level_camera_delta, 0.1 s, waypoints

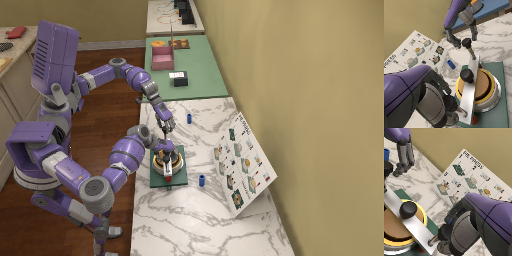R -127 888 802, 0 100 -1, 93 1 36, 41, tips 15 19 124, 21 75 125, 4 74 125, -13 73 122. L -153 890 1008, 0 100 0, -72 0 69, 42, tips 15 -20 124, 21 -76 125, 3 -77 126, -13 -73 122. Base. Camera 1920, -1 66 75, 100 1 0

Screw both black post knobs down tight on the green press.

R500500500501453499501t500499500i500500500m500500500r500503500 L501500499499453501502t500501500i500501500m501501500r500497500 B501500500
